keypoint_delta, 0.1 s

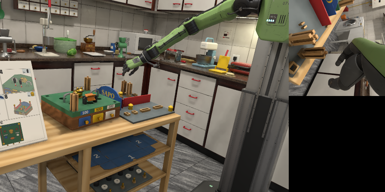R -80 289 1452, -39 78 50, -78 2 -63, 22, tips 15 21 124, 15 73 125, 6 43 75, -10 40 66. Base. Camera 1225, 3 28 96, 99 -12 0

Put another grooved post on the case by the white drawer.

R499500500497501497504501503t500500500i500500500m500500500r501500500 B481499539
